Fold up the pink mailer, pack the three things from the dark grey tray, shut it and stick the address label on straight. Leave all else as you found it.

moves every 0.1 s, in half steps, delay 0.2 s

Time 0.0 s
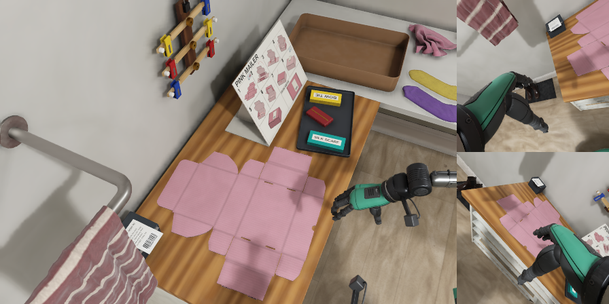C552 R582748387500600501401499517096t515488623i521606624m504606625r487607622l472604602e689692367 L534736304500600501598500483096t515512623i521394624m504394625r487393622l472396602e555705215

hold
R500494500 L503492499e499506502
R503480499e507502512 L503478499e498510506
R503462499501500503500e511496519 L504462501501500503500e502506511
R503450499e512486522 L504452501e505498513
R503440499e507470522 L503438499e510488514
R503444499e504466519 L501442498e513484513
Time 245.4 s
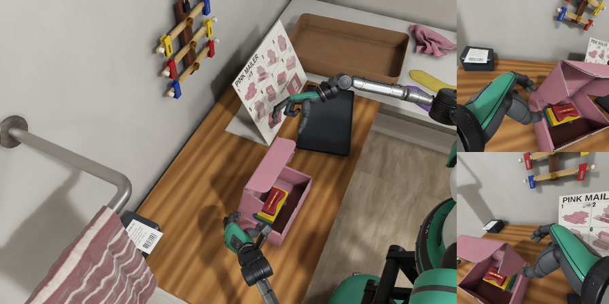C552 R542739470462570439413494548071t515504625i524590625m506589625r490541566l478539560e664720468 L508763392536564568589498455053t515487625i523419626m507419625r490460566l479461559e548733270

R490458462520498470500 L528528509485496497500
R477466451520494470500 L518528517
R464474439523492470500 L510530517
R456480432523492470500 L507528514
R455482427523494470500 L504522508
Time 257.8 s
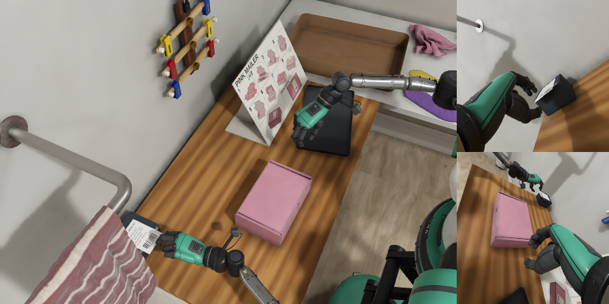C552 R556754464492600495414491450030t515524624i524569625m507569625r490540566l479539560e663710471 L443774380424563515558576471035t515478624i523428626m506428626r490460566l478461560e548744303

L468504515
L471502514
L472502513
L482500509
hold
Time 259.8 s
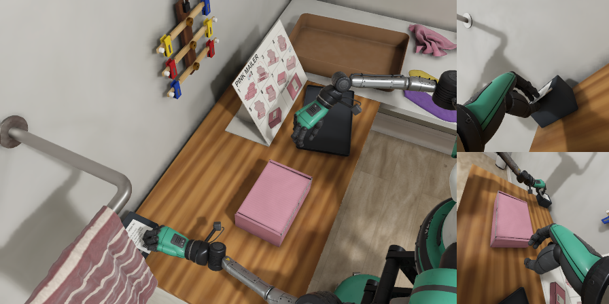C552 R556754464492600495414491450030t515524624i524569625m507569625r490540566l479539560e663710471 L433776385424563515558576471006t515465625i524444626m506445625r490460566l478461560e545737319

Lt501492497i499508498m500503498r500500499l501500499
Lm500504497r500500497l501500497
Lt501493498i499508498m500505498
Lt501493498i498508498r500500497
Lt501493498r500500497l500500497
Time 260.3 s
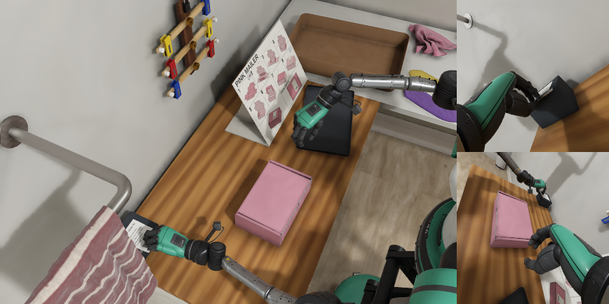C552 R556754464492600495414491450030t515524624i524569625m507569625r490540566l479539560e663710471 L433775385424563515557577471000t515461624i524446626m506447625r490460564l479461558e545737319

Lt501492498i497509497m499505498
Lt501491497r500500497
Lt502490496i498510496r500500497l501499498
Lt502489496m500505497l501499498
Lt502490496r500499498l500499498
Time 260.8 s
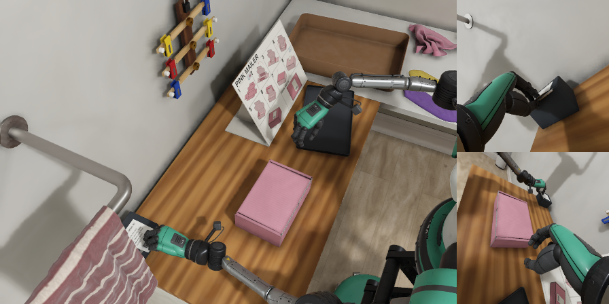C552 R557754464492600495414491450030t515524624i524569625m507569625r490540566l479539560e663710471 L433775385424563515557577471000t514461624i523446626m506447625r490460560l479461555e545737319

Lr500499498l500499498
Li497510496
Lr500499499l500499499
L503500499
L507490497
L508478496t501491497i498511496r499499499
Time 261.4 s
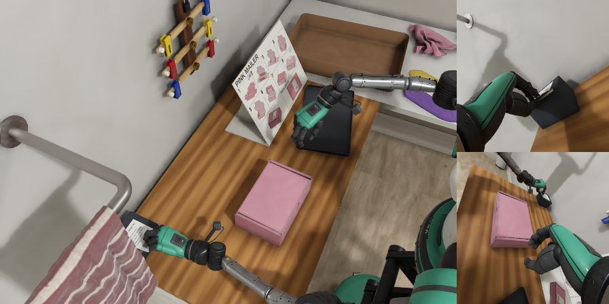C552 R556754464492600495414491450030t515524624i524569625m507569625r490540566l479539560e663710471 L433775385424563515557577471000t515460623i524447626m506447624r490459557l479459551e545738318

L513468495
L514460493
L516458494i498506497r500499499e495502458
L514456493
L519458489
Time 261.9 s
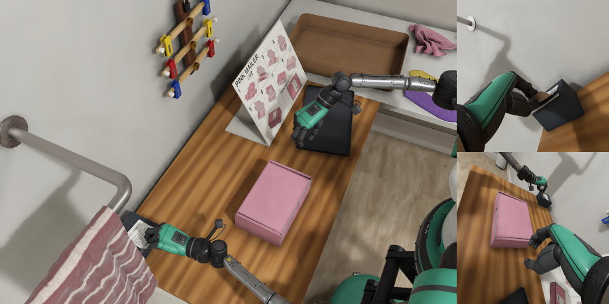C552 R557754464492600495414491450030t515524624i524569625m507569625r490540566l479539560e663710471 L435768384424563515558576471000t515460623i524450625m507448624r490458556l478459551e545740310

L534452482
L551444474
L564442469
L563446468
L541466479
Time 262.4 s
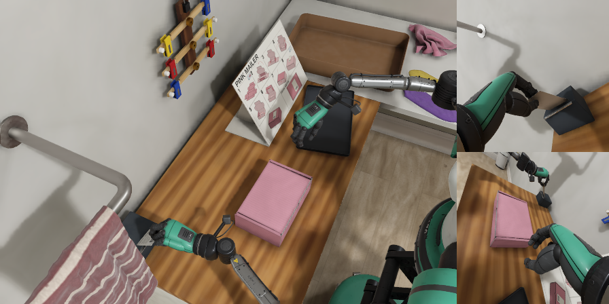C552 R556754464492600495414491450030t515524624i524569625m507569625r490540566l479539560e663710471 L444756380424563515558576471000t515460623i524450625m507448624r490457556l478459551e545741294

L516486491
hold
hold
hold
hold
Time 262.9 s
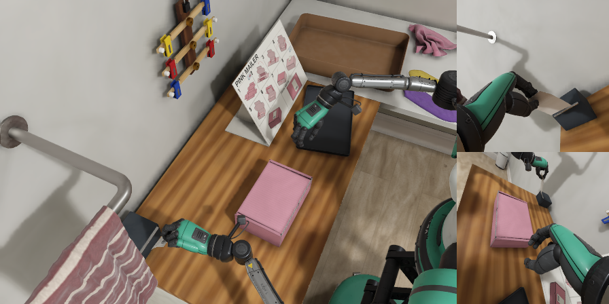C552 R556754464492600495414491450030t515524624i524569625m507569625r490540566l479539560e663710471 L451750376424563515558576471000t515460623i524450625m507448624r490457556l478459551e546741288

hold
L500498500
Lt502491497i497507497m499504499
L500498500
hold
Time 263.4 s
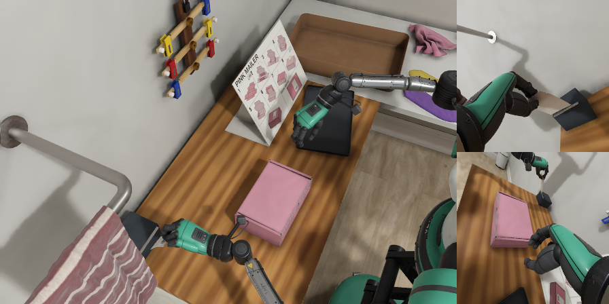C552 R556754464492600495414491450030t515524624i524569625m507569625r490540566l479539560e663710471 L450750376424563515557576471000t515460623i524450625m506448624r490457556l478459551e546741288

hold
L540492520504500505500e506506499
L579484541506500509500t502495499i499505498m500502499
L601480554507502512500t502494498m500503498
L601480551507502512500t502493498i499506498
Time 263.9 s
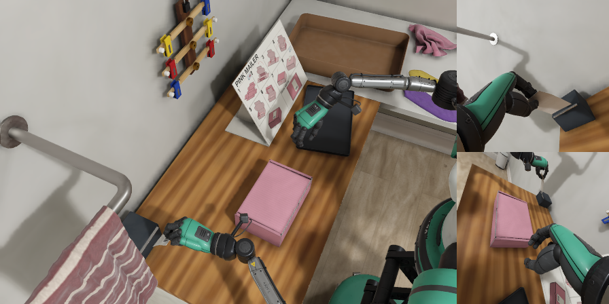C552 R556754464492600495414491450030t515524624i524569625m507569625r490540566l479539560e663710471 L455749379423561516556578472000t514460623i523450625m506448625r490457556l478459551e547741288

L600480553507502512500t502491497i499507498m500504498e519528518
L598482551507502512500t502490497i498507497e518526524
L598482551507502512500i498507497m500505498e519526529
L598482551508502513500e523526534
L596482550507502514500e522524539
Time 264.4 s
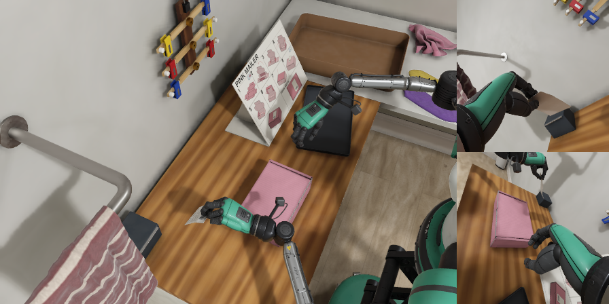C552 R556754464492600495414491450030t515524624i524569625m507569625r490540566l479539560e663710471 L480744392417552520547585476000t514460624i523451625m506448625r490457556l478459551e552748292

L595488549505502513500e523524542
L593496548507502512500t502492497m499504498e524524543
L589506548507502512500t501493498i499505498e529522543
L589520548507502512500e533522544
L591532547505500511500t501494498e536522546
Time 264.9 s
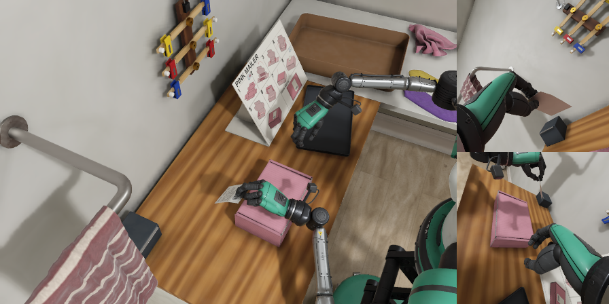C552 R556754464492600495414491450030t515524624i524569625m507569625r490540566l479539560e663710471 L506740406412540525536591481000t514460624i523450625m506448625r490457556l478459551e559755304

L590546546505500511500m500503498e536522546
L585554545505502511500e539518546
L582562543506502509500e542516545
L577558540506502509500
L550538526
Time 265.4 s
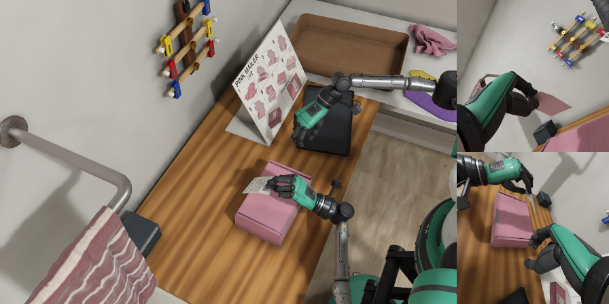C552 R556754464492600495414491450030t515524624i524569625m507569625r490540566l479539560e663709471 L528752418409530527527595485000t514461624i524450625m506448625r490457556l478459551e569760315

Lt502492498m500504499
L500502500500500500500t502491497i498506497
hold
Li498506498m499505498
L500498500501498498500t501494498i498505498m499504498
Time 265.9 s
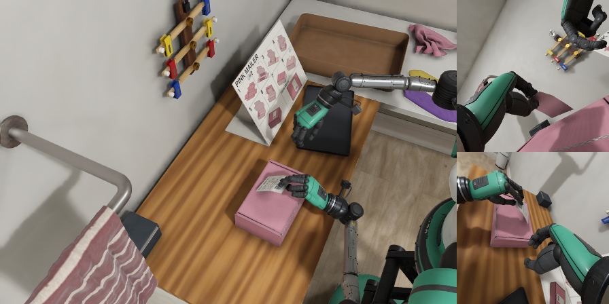C552 R556754464492600495414491450030t515524624i524569625m507569625r490540566l479539560e663710471 L535757422408527528524596486000t515460624i524450625m507448625r490457556l478459551e572761319

L497500501508488496500
L496504502512478493500
L497510501512478493500
L500514500508484496500e512492532
L504520498504492498500e499492519
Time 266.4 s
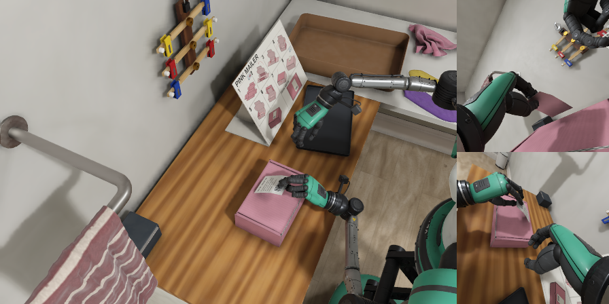C552 R556754464492600495414491450030t515524624i524569625m507569625r490540566l479539560e663710471 L534758422406529519529596496000t514461624i523450625m506448625r490457556l478459551e577761325

L505522496e496494509
L509524494e502502501
L509522494e504502501
L511524495e504502501
L508524496e501500503
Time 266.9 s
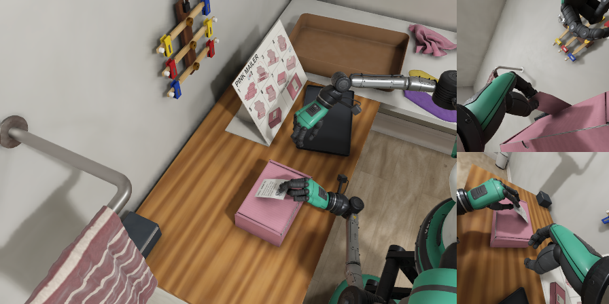C552 R556754464492600495414491450030t515524624i524569625m507569625r490540566l479539560e663709471 L536763420406529517529596498000t514461624i523450625m506448625r490457556l478459551e577760328

L508526496e497498505
L508524496e497498505
L504514498e498498503
L501504498
hold
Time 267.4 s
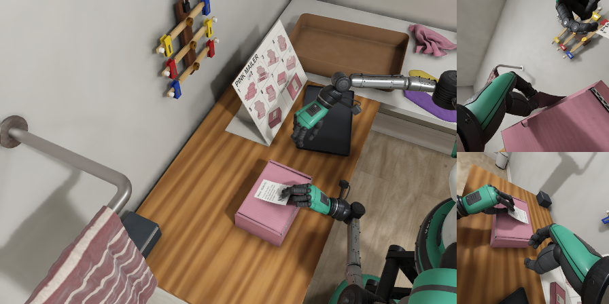C552 R556754464492600495414491450030t515524624i524569625m507569625r490540566l479539560e663710471 L538769420406529517529596498000t514461624i523450625m506448625r490457556l478459551e577760328

hold
R476502474501492498500 L498500499
R451502448502484497500 L499502497
R433502431503480495500 L499502497500502500500
R431502430505482496500 L498502496500504500500
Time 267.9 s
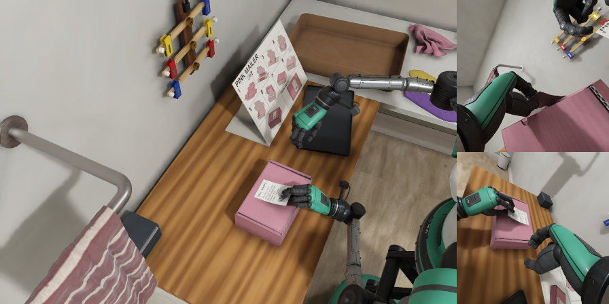C552 R554754460493600495416492447030t515524624i524569625m507569625r490540566l479539560e661710471 L538769420406529517529596498000t514461624i523450625m506448625r490457556l478459551e576760328

R433502431504482498500 L498502496
R436502433504482498500e420504482 L501502496500502500500
R436502433502482497500
R436502433502482497500
R436504430504480498500
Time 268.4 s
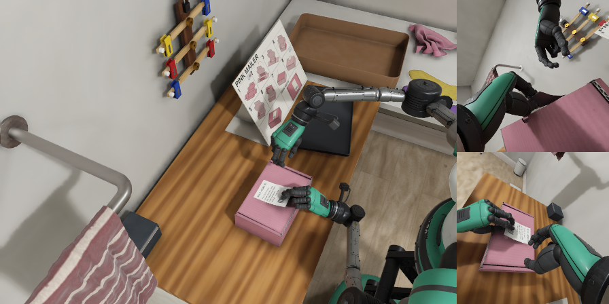C552 R537755443497600498425497434030t515524624i524569625m507569625r490540566l479539560e640714468 L537770419406529519530596498000t514461624i523450625m506448625r490457556l478459551e576760327

R440506435504482498500
R456520451503486499500
R475536469500492500500
R494550484
R503556492500500500500e501516496
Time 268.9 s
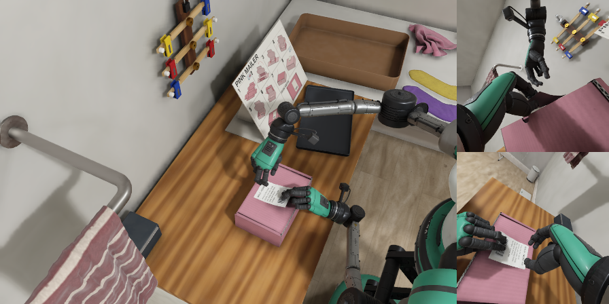C552 R523759428500600500436500423030t515524624i524569625m507569625r490540566l479539560e619716458 L537770419406529519530595498000t514461624i523450625m506448625r490457556l478459551e576761326

R505552496
R503540499
R503530499
R500524500
R500524500
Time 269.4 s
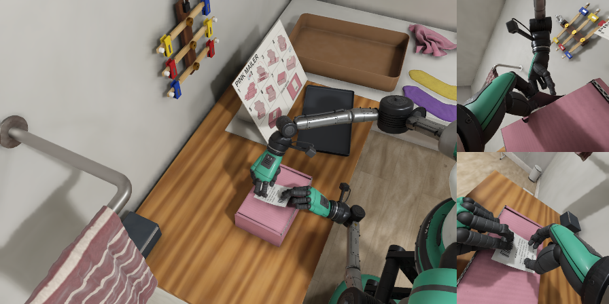C552 R523771427500600500436500423030t515524624i524569625m507569625r490540566l479539560e619720457 L537770419406529519530596498000t514461624i523450625m506448625r490457556l478459551e576760326

R500522500
R503518499m500501500
Lt501492498i499504499m500504498
Lt501491497m500505497
Lt501492498m500504498
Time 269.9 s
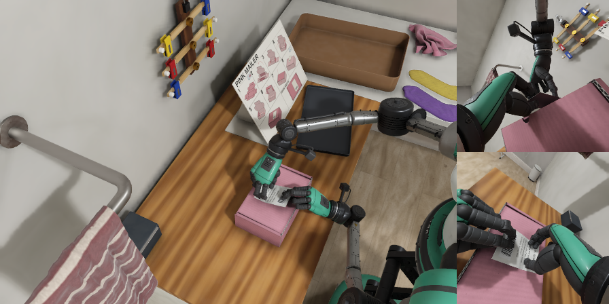C552 R523773426500600500436500423030t515524624i524569625m506569625r490540566l479539560e619721456 L538770419406529519529596498000t514461624i523451625m506448625r490457556l478459551e576760326

Lt501493498
Rt500501500m500501501
hold
Rm500502501 L497502501
Ri500500501
Rm499502502
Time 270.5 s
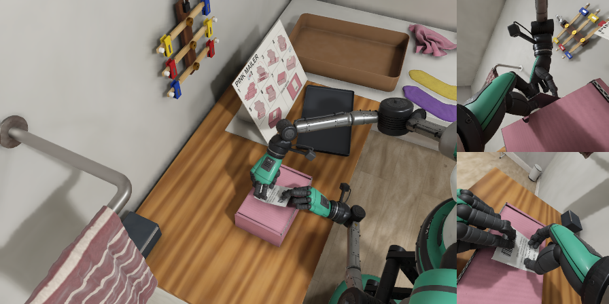C552 R523773426500600500436500423030t515524624i524569625m506569625r490540566l479539560e619721456 L538770419406529519529596498000t514461624i523451625m506448625r490457556l478459551e576760326

Rt501503500i500499500m500500501r500500499
Rt501508499i500497499m500497499r500500497l500500498
Rt501506499i500498499m500498499 Lt500496499i500502499m500502499
Rt501505500i500499500m500499500r500500497l501500497 L496496502t499500500i500501500m500501500
Rt500503500r500500497 L496494502t500501500i500499500m500499500
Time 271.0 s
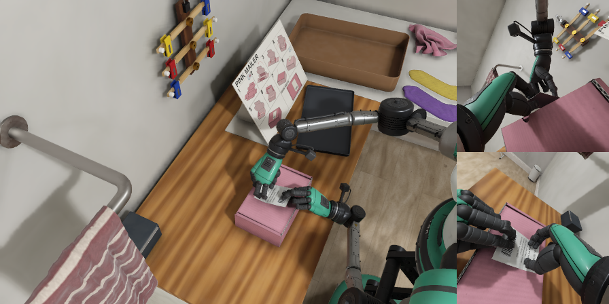C552 R523773427500600500436500423027t515525624i523567625m506567624r490540564l478539558e619721456 L538770419406529519529596498000t514461624i523451625m506448625r490457556l478459551e576760326

Rt500502500i500501501m500501501r500501498l500501498 L497492501t500502500i500498500m500498500
Rt500501500 L499494502t500502500i500497500m500497500
Rr500501501l500500501 L499494502t500502500i501494501m500496500
Rt500501500m500502500 L504496498t501508500i500483500m500491500r500500503l500501502
Rt500501500r500500502 L513498492t501511499i501483500m500490500r500501504l500502505
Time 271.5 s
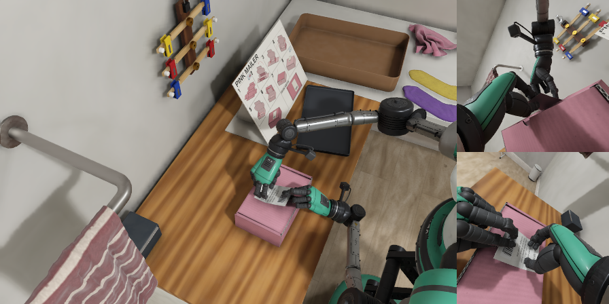C552 R523773427500600500436500423026t515525624i523566625m506567625r490541562l478540556e619721456 L537769419406529519529596498001t514465625i523452625m506446625r490457556l478459551e575760326

L522502488t501511499i500487499r500502507l500501504
Rt500501500m500501501l500500501 L526502486t500506498i501494500
Ri500502500 L532506485t498504498r500500504l501500502
Rr500500501 L533508483t496503499r500500502
Rt497500500 L533504483t495504499r500500502l500500502
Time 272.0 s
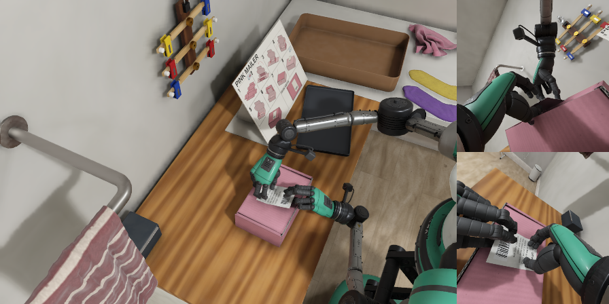C552 R523773426500600500436500423027t518525624i523567625m506567625r490541564l479540558e619721456 L541768416406529519529596498024t519474624i524435626m506435625r490459563l478460556e576761324

L533496483t493505500l500500502
L534482482498502499500t492505500r500500502
L526462483t494502500
L504454476496506495500t495499500
Rt498497501i500501500m500501501r500499502l500500501 L479458459488512489500t497497500l500501501e453492434
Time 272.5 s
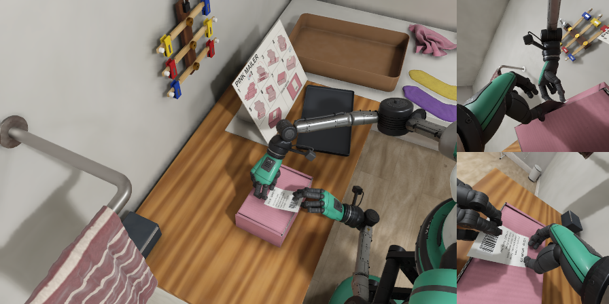C552 R523773426500600500436500423026t517527624i523568625m506568625r490541564l478540558e619721456 L547766413406529519530596498030t515480624i524435626m506435625r490459566l478460558e577763322

Rt498496501m500502501 L453468444484520484500t500496500r500501500
R501516503 L441474437481524482500t501496500
Rt498495501i501501500 L436478433479526481500t502497500l501500500
Rm500503501 L436478433479526481500t502498500
Rt497494501 L435478435481526482500t502498500e445432381
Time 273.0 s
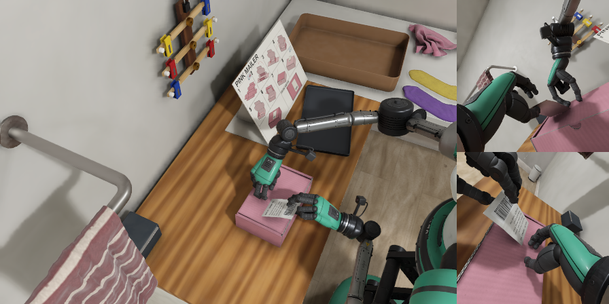C552 R523773426500600500436500423026t516527624i523569625m506568625r490540566l478540559e619721456 L539757401414543528539590481026t512475624i524435626m506435625r490460566l478461560e566760303

L435478435481526482500t502498500
Rt497493501i500501501m500504502 L434478434479526481500
L434478434479526481500t502499501
Rt496492501 L435480435480526479500
Rm501505502 L435480435480526479500t501501501
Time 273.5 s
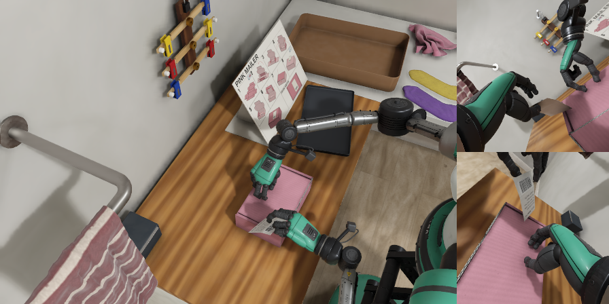C552 R523773426500600500436500423027t516527624i524569625m506568625r490540566l478540559e619721456 L524752384430561537545578456023t514473624i524435626m506435625r490460566l479461559e554742273

L448482448484520484500t501501500
Rt497493501 L471490471491510492500
L492500494
Rt497494501i499502500m500505502
Rm500505502 Lt500501500
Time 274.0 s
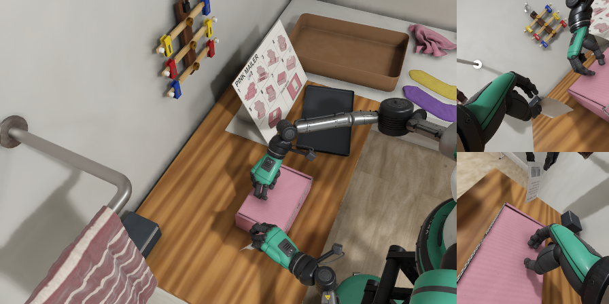C552 R523773426499600500436500423030t515524624i524569626m506568625r490540566l478540559e619721456 L513748372445574539545566440024t516474625i524435626m506435625r490460566l479461559e554719253

Rm500505502 Lt499501500
hold
Rt497495501i501499500 L496504502
Rm500506502
hold
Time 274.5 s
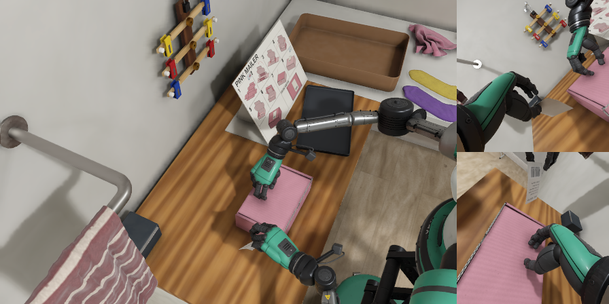C552 R523773426500600500436500423031t515524624i523570626m506569625r490540566l478540559e619721456 L513748372445574539545566440025t515474625i524435626m506435625r490460566l479461559e554719253

hold
hold
R501514503 L498496503
R501510503m501506502 L498490503
R501508503 L499484502
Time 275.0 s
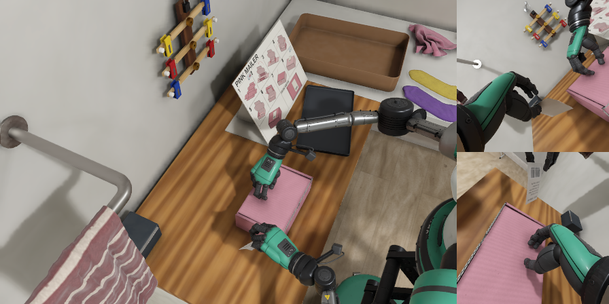C552 R523773426500600500436500423030t515524625i524569626m506569625r490540566l478540559e619721456 L513748372445574539545566440025t515474625i524435626m506435625r490460566l479461559e554719253

R501506503t497496500 L497482501
R501504503 L499480502
R501502503 L501482506502498501500
R502500501t500499500 L516492530508488506500e483536537
R500498500t502503500 L534502557515478513500t499500500
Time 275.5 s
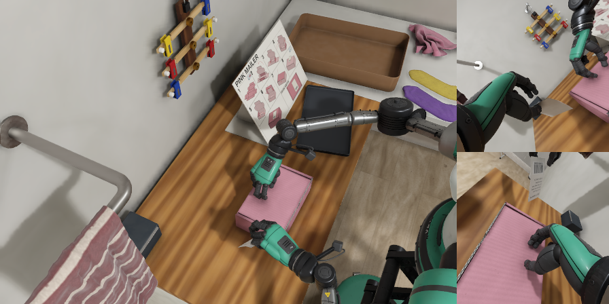C552 R523772426500600500436500423035t512520625i524569626m507571626r490540566l478540559e619721456 L513744373444573539545566440025t515474625i524435626m506435625r490460566l479461559e553718253

R500492500t503504500m499502501 L545508573522472517500t499500499
R501482503 L545512576522470517500
R504466508m499498499 L547510577522470517500
R512456515499502502500m500496499 L548510576522472517500e522588628
R528460538499506502500m500496499 L548510576523472520500e529570628
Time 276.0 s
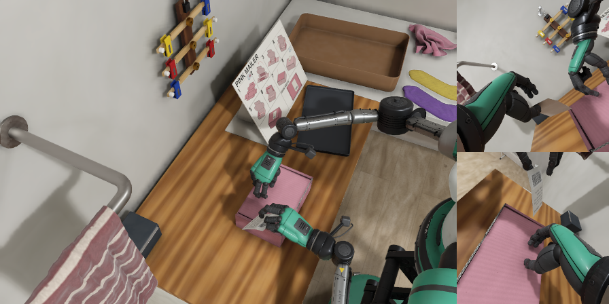C552 R523770427500600500436500423033t515523625i524569626m506574627r490540566l478540559e619720457 L521745387429561536548579461025t514474624i524435626m506435625r490460566l479461559e551737272

R544470563499510502500m500497499 L545510576523472520500e537556628
R553476579497512501500 L541514576520476516500t500500501e542542620
R555478583496512502500 L536520572517480514500t501500501e541528604
R555478580496512502500 L527524564511488512500
R553480579498512503500 L519530558506496509500
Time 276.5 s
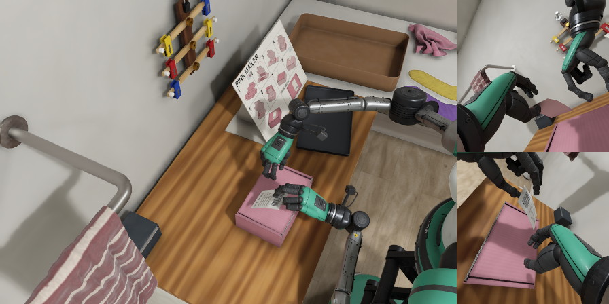C552 R534761442498600498430497428030t515524625i524569626m506569625r490540566l478540559e633717465 L532748408413541526540591489025t514475624i524435626m506435625r490460566l479461559e560756309

R553478579499510502500e561482520 L511534551504500508500t500499500
R551480575497510501500e552482516 L510536546504502505500t500499500
R533488548 L507534529
R514496519 L504532512
L504530498
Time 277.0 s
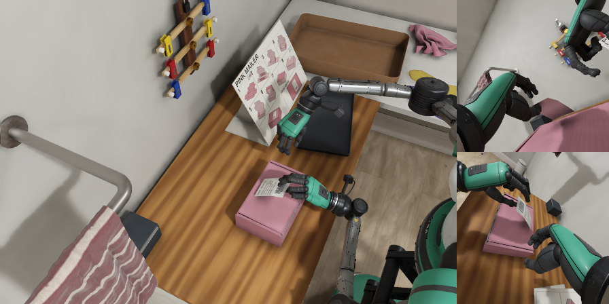C552 R546756461496600496424494435030t515524625i524569626m506569625r490540566l478540559e647713469 L536756420410535526534594494024t515474625i524435626m506435625r490460566l479461559e567757322

L507528493496500495500
L507524493493500488500
L504520498491500482500t500501500
R500500500 L499514502487500477500
L495510504482500469500e498500499
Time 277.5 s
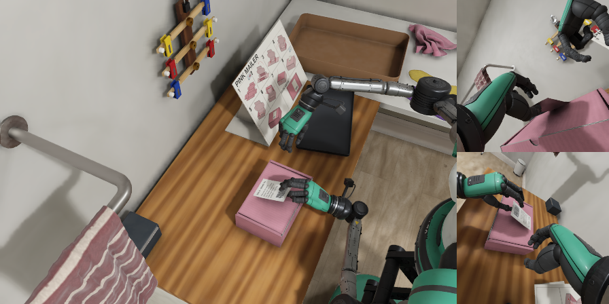C552 R546756461496600496424495435030t515524625i524569626m506569625r490540566l478540559e647713469 L537763419413542524541591490024t515474625i524435626m506435625r490460566l479461559e569759321

L492506504480500465500
L489502505481500468500
L495500504487500479500
hold
L500500500
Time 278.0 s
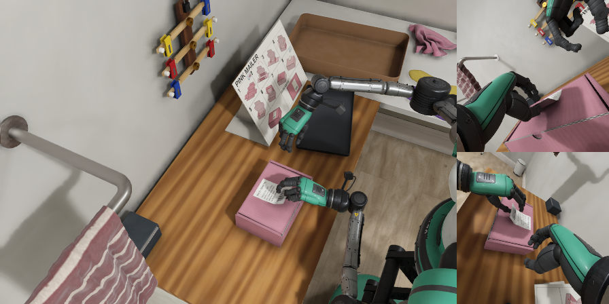C552 R546756461496600496424495435030t515524625i524569626m506569625r490540566l478540559e647713469 L536766420426566517562575478025t515475625i524435626m506435625r490460566l479461559e569759322

hold
hold
hold
L501498498
hold
